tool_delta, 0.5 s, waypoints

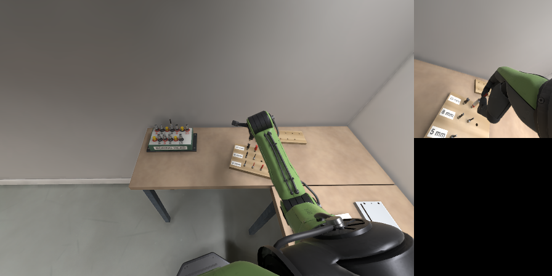R 209 554 503, 3 100 7, 41 -8 91, 0, tips 17 37 106, 19 52 108, 7 44 68, -10 41 60. Base. Head -17 49. Camera 755, 0 75 66, 100 0 0

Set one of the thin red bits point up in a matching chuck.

R501500500500500500501t500503499i501498499m500500500r500500501 B542503578 E501500
